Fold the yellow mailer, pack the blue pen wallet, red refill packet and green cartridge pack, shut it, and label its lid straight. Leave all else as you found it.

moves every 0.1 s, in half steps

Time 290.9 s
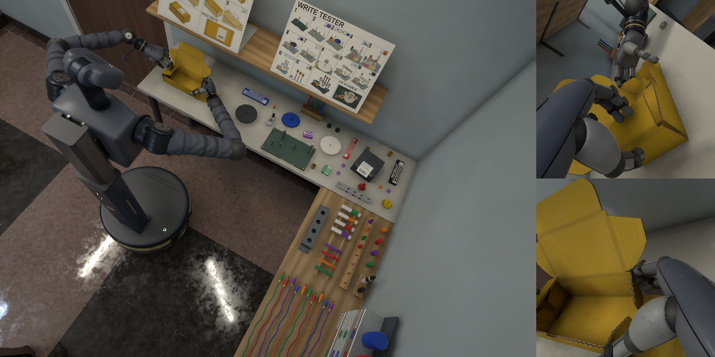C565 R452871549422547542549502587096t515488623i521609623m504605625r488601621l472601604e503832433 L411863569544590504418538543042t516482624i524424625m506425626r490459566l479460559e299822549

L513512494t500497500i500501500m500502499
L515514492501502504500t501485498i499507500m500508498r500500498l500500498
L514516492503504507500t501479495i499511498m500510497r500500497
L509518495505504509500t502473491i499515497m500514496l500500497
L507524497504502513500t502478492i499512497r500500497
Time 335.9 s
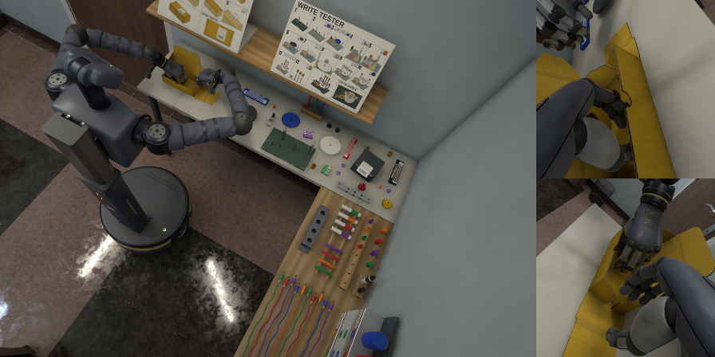C565 R462859538490599514414484549046t515517625i521577625m504577625r487578622l472580609e508801447 L426876560509597524404502529023t514472624i523434625m507435625r490459566l479461560e322808557

Re500492500 L498530500e506502501
L496530501t501500500i501498501e504514499
Li501497501e500514498
Lt502499500i502496501
Li502496502
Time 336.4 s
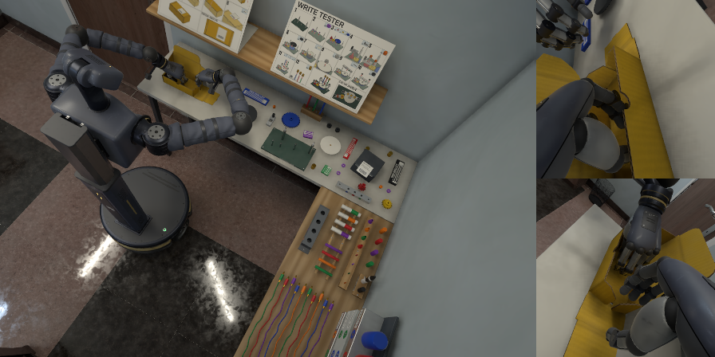C565 R462859537490599514414484549046t515517625i521577625m504577625r487578622l472580609e508800447 L426877559511596524404504528022t514473624i523436624m507435625r490459566l479461560e323808557

Li502495502
hold
R503502505 Lt502498500i502494502
R505504507 L494532501499502504500
Li502493502
hold
Li502492502
Lt502498501
Li502492503
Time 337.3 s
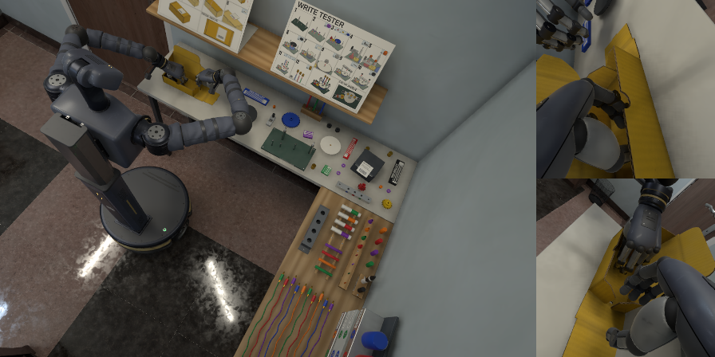C565 R462859538490599514414484549046t515517625i521577625m504577625r487578622l472580609e507800447 L426877559512596525404504529022t515472625i523436625m507435625r490459566l479461560e323808557

Rt500496501i500505501m500494497r500498500 Lt502498501i502491503
R503504505t500487501i498515501m500482486r501484493l501492499
Rt500478500i496523500m501470469r501470477l505471490 L496532501t502498500
Rt500477497i495521497m502476461r502466454l507460468 Li503490502
Rt500484497i496512497m502487470r502482457l505471456 Lt502499499
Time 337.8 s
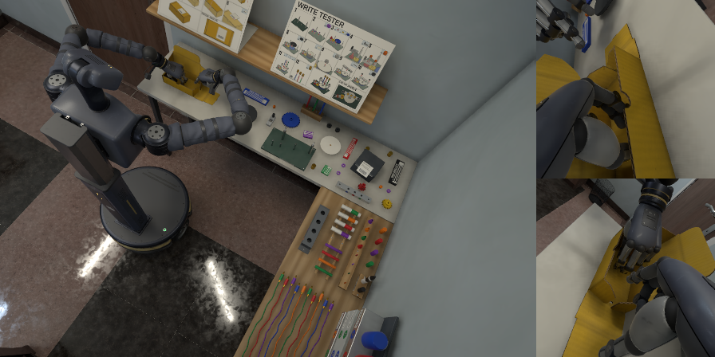C565 R462859538490599514414484549065t515493624i516601625m505546588r490541585l478542587e507800447 L426877560512596525404504529021t515472625i524436626m507435625r490459566l479461560e323808557

Ri498505498m501496484r501494474l501491466 Li503490502
Rm500498493l500500485 Li503489502
Rm500500494r500500498
R501502504m500500496r500500498l501500498 Li502488502
Rr500500498
